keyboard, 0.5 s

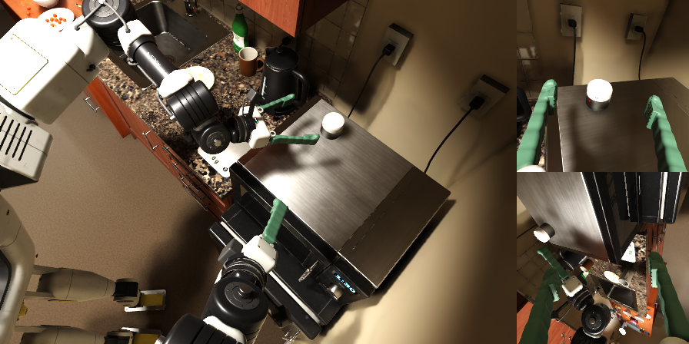R 4 601 177, 13 74 66, -64 57 -51, 124. L 118 649 489, 89 26 37, 39 0 -92, 124. Camera 1912, 1 89 46, 100 -1 0

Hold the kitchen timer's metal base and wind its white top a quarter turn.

esc
